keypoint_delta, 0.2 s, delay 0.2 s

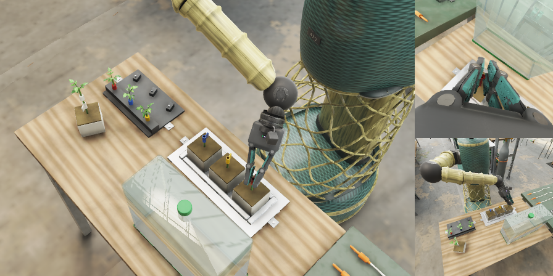R 113 1105 598, -28 66 -69, -92 0 38, 10. Camera 1248, 0 84 55, 100 1 0

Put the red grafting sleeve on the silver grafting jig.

R500505500490500503508500496
